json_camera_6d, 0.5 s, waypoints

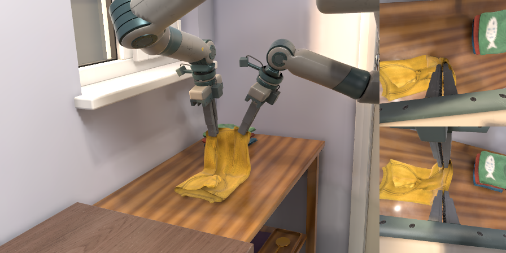R 162 8 1288, -32 78 54, 48 -36 80, 4. L 73 15 1332, 17 87 46, 46 -48 74, 5. Base. Camera 1285, -5 -96 -27
{"right": {"position": [0.162, 0.008, 1.288], "rotation": [-0.817, -0.517, 0.256, 0.480, -0.362, 0.799], "gripper": 0.004}, "left": {"position": [0.073, 0.015, 1.332], "rotation": [-0.872, -0.091, 0.481, 0.461, -0.484, 0.744], "gripper": 0.005}, "base": [0.000, 0.000, 0.000]}

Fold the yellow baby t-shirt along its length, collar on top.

{"right": {"position": [0.130, -0.001, 1.230], "rotation": [-0.840, -0.496, 0.220, 0.467, -0.456, 0.758], "gripper": 0.000}, "left": {"position": [0.045, 0.007, 1.279], "rotation": [-0.873, -0.089, 0.480, 0.429, -0.611, 0.666], "gripper": 0.006}, "base": [0.000, 0.000, 0.000]}
